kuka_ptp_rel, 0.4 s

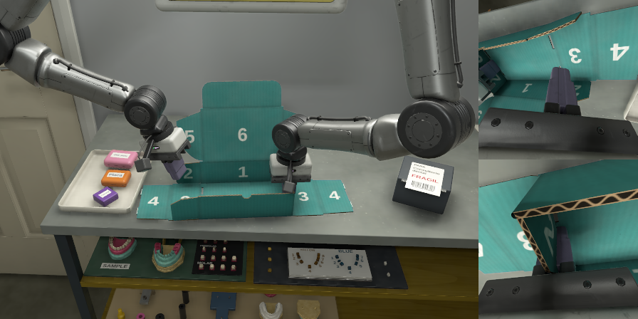R joints -27 17 -44 101 -8 -70 43, 82 -97 16, 0 0 -100, -10 99 0, 3. L joints 6 53 -99 124 -4 -52 75, 28 165 112, 0 -32 -95, 37 88 -30, 0. Torso joints 723. Base. Camera -780 -22 704, 82 5 -57, 5 -100 0

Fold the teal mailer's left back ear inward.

R: GRIP(0.0)
L: PTP_REL {A1 -3.23, A2 5.80, A3 6.30, A4 -2.16, A5 1.34, A6 14.19, A7 11.68}
